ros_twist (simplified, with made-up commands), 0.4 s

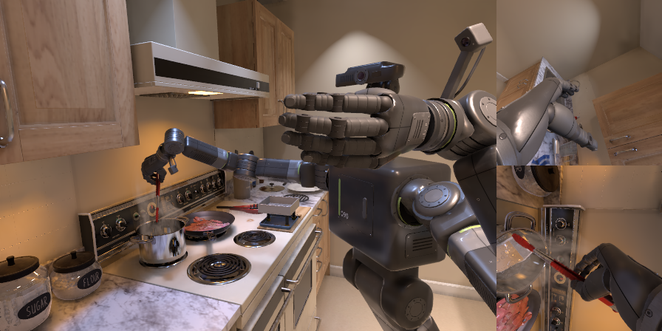R 580 -541 328, -16 -69 -70, 99 -10 -12, 6, tips 16 33 123, 21 54 125, 4 53 123, -13 50 120, -27 50 108. L 395 371 578, 83 -53 17, -55 -83 11, 96, tips 15 12 123, 21 -106 124, 4 -106 125, -13 -107 122, -28 -104 102. Base. Camera 550 687 567, -26 -95 -16, -96 27 -4

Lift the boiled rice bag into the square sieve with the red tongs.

right_twist: {linear: {x: 0.000, y: 0.000, z: 0.000}, angular: {x: 0.00, y: 0.00, z: 0.00}}
right_gripper: {position: 0.000}
right_thumb: {thumb_x: 0.000, thumb_y: 0.000, thumb_z: 0.000}
right_index: {index_x: 0.000, index_y: 0.000, index_z: 0.000}
right_middle: {middle_x: 0.000, middle_y: 0.000, middle_z: 0.000}
right_ring: {ring_x: 0.000, ring_y: 0.000, ring_z: 0.000}
right_little: {little_x: 0.000, little_y: 0.000, little_z: 0.000}
left_twist: {linear: {x: 0.000, y: 0.000, z: 0.000}, angular: {x: 0.00, y: 0.00, z: 0.00}}
left_gripper: {position: 0.096}
left_thumb: {thumb_x: 0.000, thumb_y: 0.000, thumb_z: 0.000}
left_index: {index_x: 0.000, index_y: 0.000, index_z: 0.000}
left_middle: {middle_x: 0.000, middle_y: 0.000, middle_z: 0.000}
left_ring: {ring_x: 0.000, ring_y: 0.000, ring_z: 0.000}
left_little: {little_x: 0.000, little_y: 0.000, little_z: 0.000}
cmd_vel: {linear: {x: 0.000, y: 0.000}, angular: {z: 0.000}}
